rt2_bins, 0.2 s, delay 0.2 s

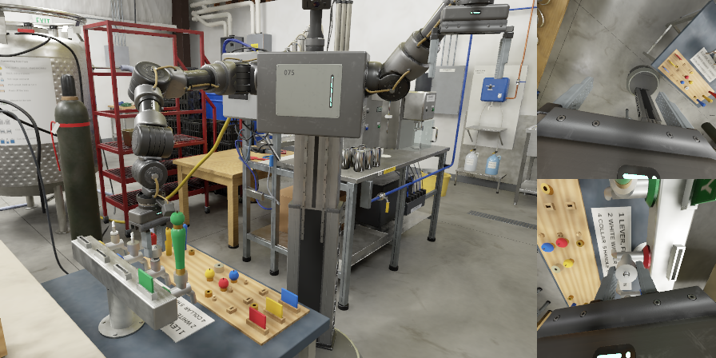R 594 -289 218, 0 0 -100, 97 -25 0, 33. L 493 397 671, 0 0 -100, 0 -100 0, 110. Base. Camera 1350 267 655, -92 -30 -26, -31 95 1

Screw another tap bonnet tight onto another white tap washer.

0 127 127 124 128 128 128 253 128 128 128 128 128 128 0 128 128 128
